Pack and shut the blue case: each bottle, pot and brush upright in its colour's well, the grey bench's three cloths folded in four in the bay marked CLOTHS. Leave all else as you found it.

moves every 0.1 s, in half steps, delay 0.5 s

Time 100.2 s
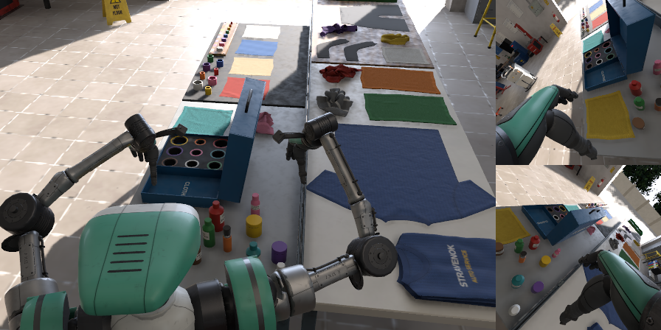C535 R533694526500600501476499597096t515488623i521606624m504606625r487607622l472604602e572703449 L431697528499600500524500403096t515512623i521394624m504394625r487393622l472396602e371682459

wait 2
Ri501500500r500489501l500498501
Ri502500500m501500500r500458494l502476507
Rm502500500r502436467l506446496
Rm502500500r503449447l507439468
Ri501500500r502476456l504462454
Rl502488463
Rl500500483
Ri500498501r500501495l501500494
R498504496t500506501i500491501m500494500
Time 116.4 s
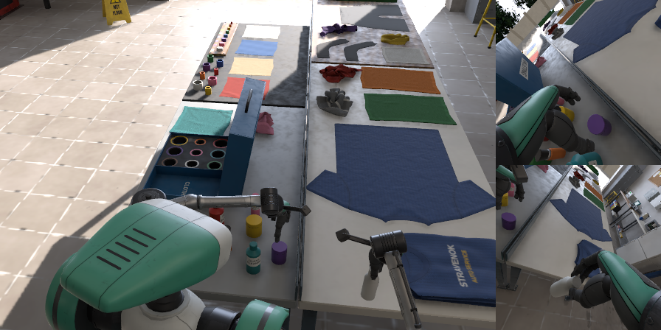C535 R581729463500600500536500593016t515530625i525562626m506559625r490543556l478542551e576707358 L526760533500600501470500405082t515502624i524405625m506405625r490460566l478461560e433709496

L498532501t500497500i500502500m500502500r500500499l501500500
L499544503t500494500i500503500m500503500
L499554503t500502500i500501500m501501500r500500501
L500556500t500502500
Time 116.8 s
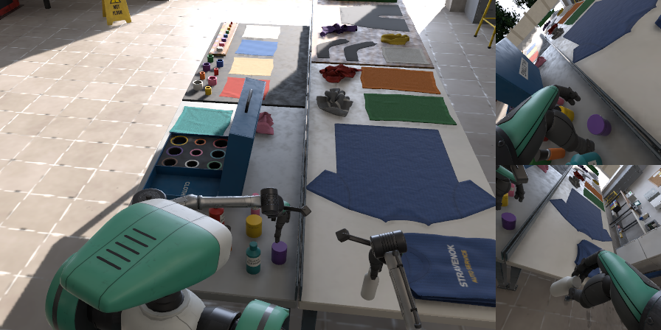C535 R581729463500600500536500593016t516530625i524562626m507559625r490543556l478542551e576707358 L526760533500600501470501405082t515502624i524405625m506405625r490460566l478461560e433709496

L500548500
L498542501
L500532500e503524496
L499526498
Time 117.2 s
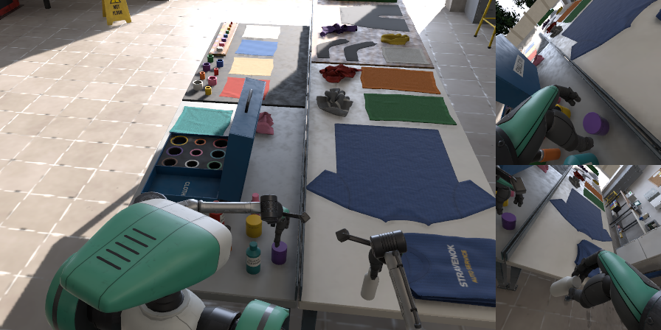C535 R581729463500600500536500593016t516530625i524562626m507559625r490543556l478542551e576707358 L526768534500600501470500404073t515496624i524408625m506408625r490460566l479461559e433712496

L499522498
L500518500
L500510500
Rt502518495i498485495m500497500
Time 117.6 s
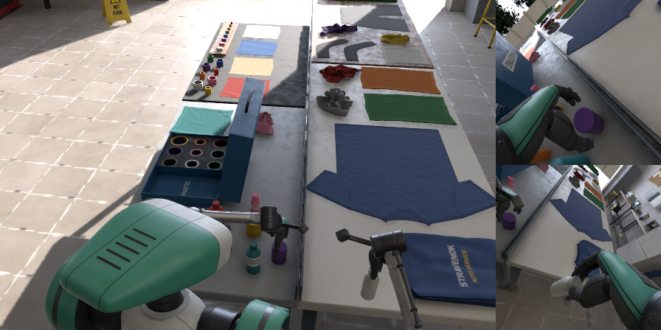C535 R581729463500600500536500593016t516530625i524562626m507559625r490543556l478542551e576707358 L526778534500600501470500404076t515498625i524408625m507408625r490460567l479461560e434717495

hold
hold
hold
hold
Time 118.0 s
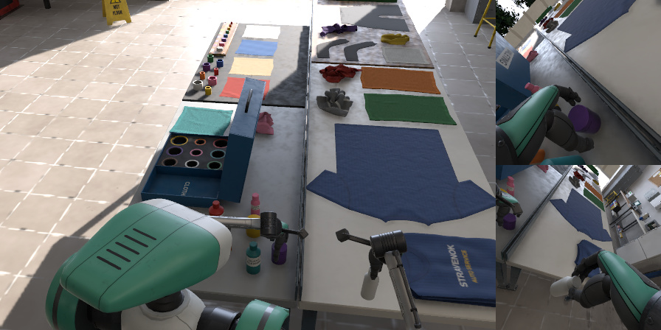C535 R581729463500600500536500593016t516530625i524562626m507559625r490543556l478542551e576707358 L526783534500600500470500404076t515499625i524408625m507408625r490460567l479461560e435720495

Lt500496500i500505500m500505500
hold
Lt500496500i500505500m500505500
Lt500496500i500505500m500505500
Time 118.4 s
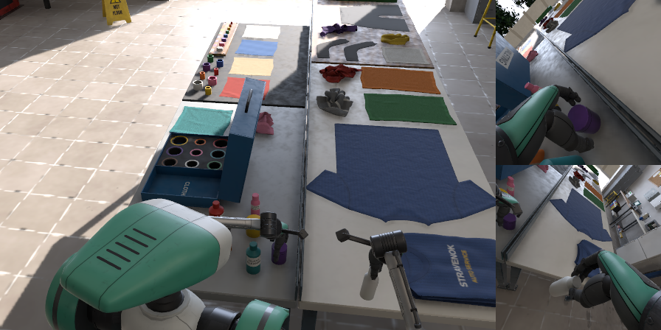C535 R581729463500600500536500593016t515530625i525562626m507559626r490543556l478542551e576707358 L526783534500600501470501404076t515499625i524408625m507408625r490460567l479461560e435720495

Lt500496500i500505500m500505500
Lt500496500i500505500m500505500
Lt500496500i500505500m500505500
Lt500496500i500505500m500505500
Lt500496500i500505500m500505500
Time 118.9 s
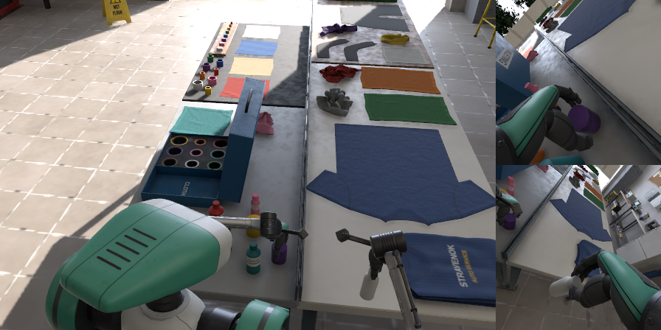C535 R581729463500600500536500593016t515530625i525562626m507559626r490543556l478542551e576707358 L526783534500600501470501404067t515495625i524413625m507413625r490460567l479461560e435720495

Lt500496500i500505500m500505500
Lt500496500i500505500m500505500
Lt500496500i500505500m500502500
Li500502500r500500499
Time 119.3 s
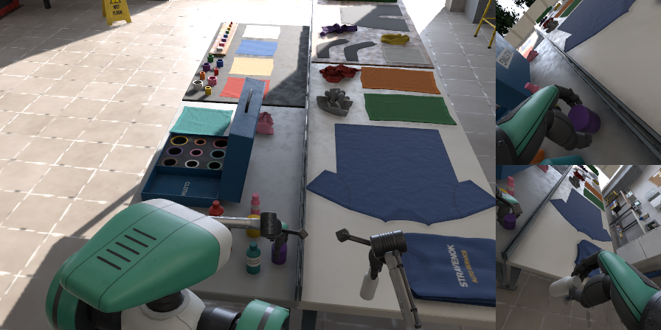C535 R581729463500600500536500593016t515530625i525562626m507559626r490543556l478542551e576707358 L526783534500600501470501404056t515490625i524420625m507419625r490460567l479461560e435720495

Lt501488498i499504499m500505498r500500497l500500498
Lt502481497i499508498m499509497l500500497
Lt502479496i499510498m499510497r500500497
Lt501479496i499512498m500511497r500500497l501500497
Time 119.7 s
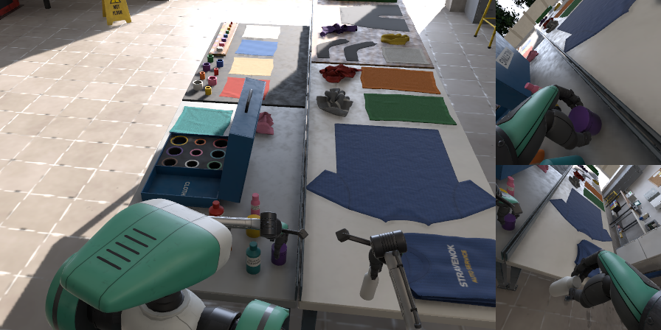C535 R581729463500600500536500593016t515530625i525562626m507559626r490543556l478542551e576707358 L526783534500600501470501404048t515487625i524425626m507424626r490460567l479461560e435720495

Lr500500497
Lr500500497l501499498
Rt503517494m500496498 Lr500500497l500500498
hold
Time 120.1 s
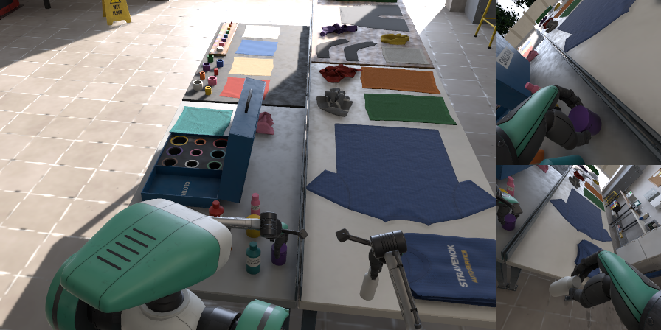C535 R581729463500600500536500593016t515530625i525562626m507559626r490543556l478542551e576707358 L526783534500600501470500404045t515485624i524425625m506425625r490460564l479461557e435720495

Lr500499497l500500498
hold
hold
Lr499499499l500499499
